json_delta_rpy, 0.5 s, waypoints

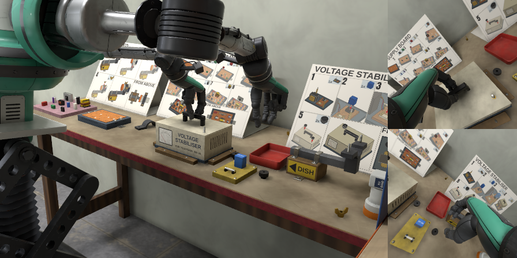R 477 -418 882, 1 0 -100, 100 0 1, 34, tips 15 22 124, 24 71 125, 6 71 125, -10 40 66, -21 39 60. L 509 -157 839, 0 0 -100, -100 1 0, 8, tips 15 -36 124, 24 -59 125, 8 -59 125, -9 -34 65, -21 -40 53. Base. Camera -419 -915 1192, 73 60 -32, 64 -77 1

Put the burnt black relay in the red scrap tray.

{"right": {"position": {"x": -0.1, "y": 0.1, "z": 0.1}, "thumb": {"thumb_x": 0.1, "thumb_y": 0.5, "thumb_z": 0.0}, "index": {"index_x": 0.0, "index_y": 0.1, "index_z": 0.0}, "ring": {"ring_x": 0.0, "ring_y": 0.2, "ring_z": -0.2}, "little": {"little_x": 0.3, "little_y": 0.0, "little_z": 0.1}}, "left": {"position": {"x": -0.2, "y": 0.8, "z": 40.3}, "rotation": {"roll": 0.0, "pitch": 0.1, "yaw": 0.0}, "grip": 0.00, "thumb": {"thumb_x": 3.8, "thumb_y": -31.1, "thumb_z": -15.5}, "index": {"index_x": -2.7, "index_y": 16.2, "index_z": -6.9}, "middle": {"middle_x": -2.1, "middle_y": 14.4, "middle_z": -7.2}, "ring": {"ring_x": -0.1, "ring_y": -0.1, "ring_z": 0.2}, "little": {"little_x": 0.2, "little_y": 0.0, "little_z": -0.1}}}
